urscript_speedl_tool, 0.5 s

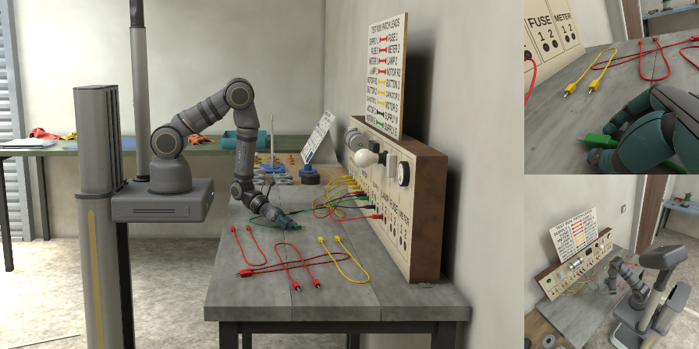R 95 490 1556, 85 53 -5, -5 0 -100, 11, tips 14 23 105, 13 56 105, 5 36 62. Base. Camera 499, 0 21 98, 100 0 0

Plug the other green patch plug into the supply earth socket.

speedl(in_tool([0.000, 0.000, 0.000, 0.00, 0.00, 0.00]), a=5)
rq_move(255)
set_thumb([0.001, 0.012, 0.000])
set_index([0.000, -0.011, 0.001])
set_middle([0.000, 0.000, 0.000])
set_base([0.000, 0.000, 0.000])
